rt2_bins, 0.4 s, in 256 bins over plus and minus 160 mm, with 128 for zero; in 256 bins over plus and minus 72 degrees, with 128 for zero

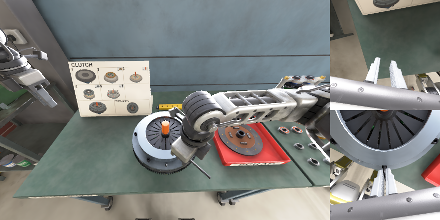R 267 -70 135, 0 0 -100, 71 -71 0, 5. L 419 419 233, 0 0 -100, -34 -94 1, 24. Base. Head 0 45. Camera 121 0 493, 71 0 -71, 0 -100 0

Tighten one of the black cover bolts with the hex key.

0 127 129 132 128 128 95 255 128 128 128 128 128 128 200 128 128 128 128 128
